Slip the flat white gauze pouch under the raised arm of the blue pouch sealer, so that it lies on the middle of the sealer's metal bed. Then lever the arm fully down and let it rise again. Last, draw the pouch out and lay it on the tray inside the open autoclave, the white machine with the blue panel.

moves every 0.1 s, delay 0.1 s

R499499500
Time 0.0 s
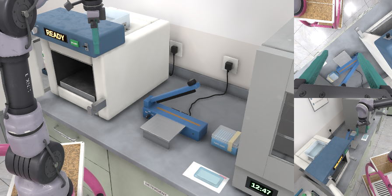C533 R454623522500600500488500599080e418558432

R503503498500497500500
R510510495500493501500
R518518490500487501500
R524525487499482502500
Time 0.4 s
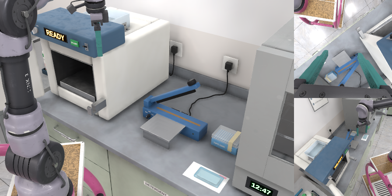C533 R457626521499600500481500598080e418558432

R528529485499480502500
R531531485499479502500
R531531484499478502500
R530530484499478502500
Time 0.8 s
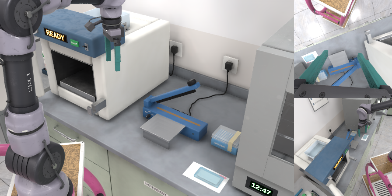C533 R470639515496600498452500588080e421558435

R530530484499478501500
R531530484499478501500
R531531483498479501500
R531530483498479501500
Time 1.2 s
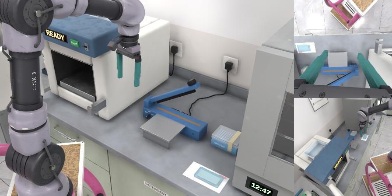C533 R483653508494600495426500568080e426559440

R531530484498478501500
R531530484498478501500
R531530484498478500500
R531529483498478500500
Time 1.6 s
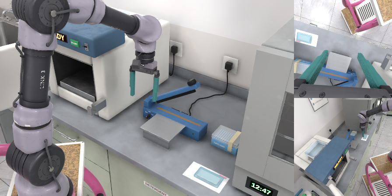C533 R497666501495599490409499541080e434561447

R531529484498478500500
R532529484498478500500
R532529484498478500500
R532529484498479499500
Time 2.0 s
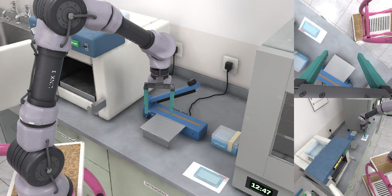C533 R511679493498599486400499509080e444565453

R531529484498479499500
R531528484498478499500e523512511
R531528484498478499500
R531527485498479499500
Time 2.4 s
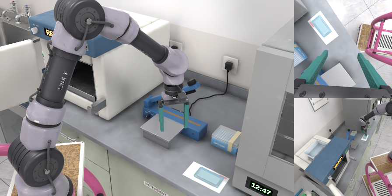C533 R525692487504598483403499477080e455570458

R532527485498479499500
R532528485498478498500
R531528485499478498500
R531528485499478498500
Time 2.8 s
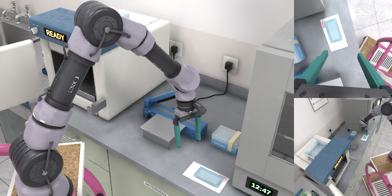C533 R539705480510598482415499447080e466576460

R531529485499479498500
R529531486499480498500
R524529488499484498500
R515523493499491499500
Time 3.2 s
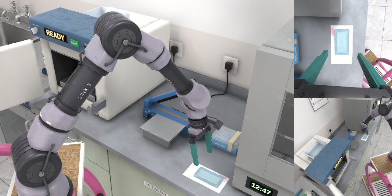C533 R553719474517597485435500424080e479584458

R507514496500496499500
hold
hold
hold
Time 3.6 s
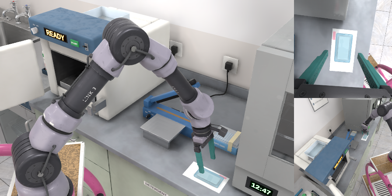C533 R556724473519597486440500420080e484588458

R499499500
hold
R498498500
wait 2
R500501500
R501510498
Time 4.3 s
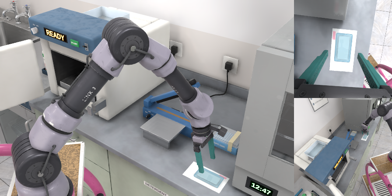C533 R556724473519597486440500420080e484588458

R503519496
R504524495
R504523495
R503519496
